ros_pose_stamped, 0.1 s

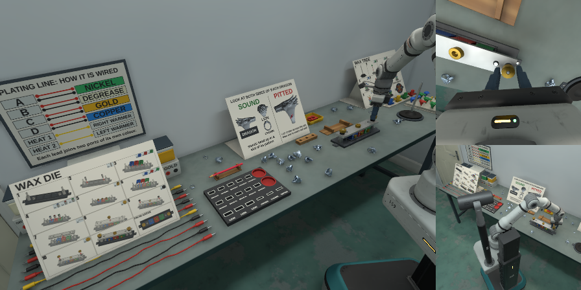R -68 -576 84, 0 -1 -100, -65 -76 1, 35. Base. Camera 723 513 670, 1 -85 -53, -100 4 -9
pose: {position: {x: -0.0679, y: -0.5756, z: 0.0838}, orientation: {x: 0.938, y: -0.346, z: 0.000, w: 0.004}}
gripper: {position: 0.0350}
base: {forward: 0.0000, left: 0.0000, turn_left: 0.000}

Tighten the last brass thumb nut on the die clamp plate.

pose: {position: {x: -0.0678, y: -0.5755, z: 0.0836}, orientation: {x: 0.996, y: -0.092, z: -0.003, w: 0.003}}
base: {forward: 0.0002, left: 0.0000, turn_left: 0.000}
